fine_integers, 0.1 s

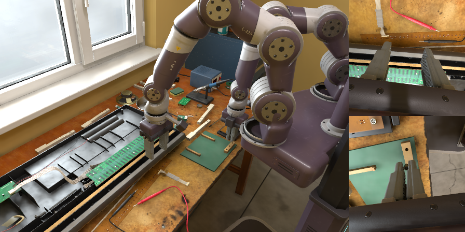R 287 23 821, 0 0 -100, -97 -25 0, 8. L 285 401 948, 0 0 -100, -17 98 0, 50. Base. Camera -272 793 1553, 63 -52 -57, -62 -79 4
28662,2335,82116,24831,-19172,6,824,28502,40061,94782,2752,-31270,18,5035,0,0,0

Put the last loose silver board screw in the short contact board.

30397,-2075,82436,24652,-19385,2,693,28527,40035,94790,2754,-31267,4,5035,0,-7,1
